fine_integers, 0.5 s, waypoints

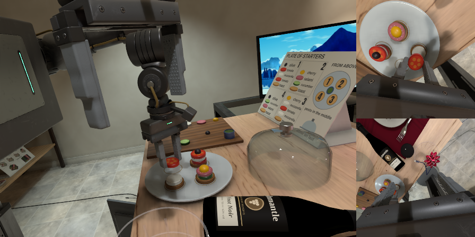R 431 -214 305, 0 0 -100, -64 -77 0, 110. L 428 67 79, 0 1 -100, -81 -59 0, 38. Base. Camera 464 -450 349, 0 95 -30, 99 -5 -15
43096,-21377,30461,-29489,10746,22,11000,42753,6699,7877,-27935,14283,73,3808,0,0,0

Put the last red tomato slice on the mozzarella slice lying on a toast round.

43095,-21272,30513,-29492,10747,16,11000,42819,5446,7671,-27958,14303,9,3643,9,1,0
